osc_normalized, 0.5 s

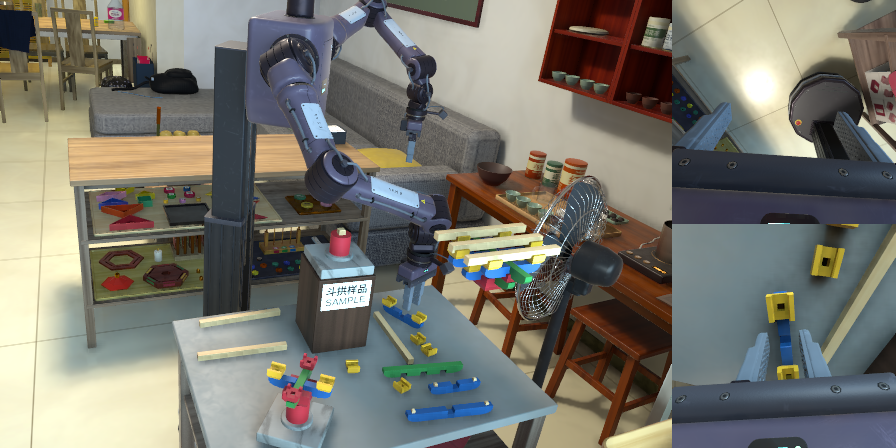R 452 -244 63, 0 0 -100, -58 -81 0, 31. L 399 332 289, 0 0 -100, 0 -100 0, 110. Base. Camera 357 -1580 854, -8 91 -41, 99 14 10

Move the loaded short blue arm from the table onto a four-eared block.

[0.004, 0.004, -0.213, -0.010, -0.005, 0.028, 1.00, 0.000, 0.000, 0.000, 0.000, 0.000, 0.000, -1.00, 0.000, 0.000, 0.000]
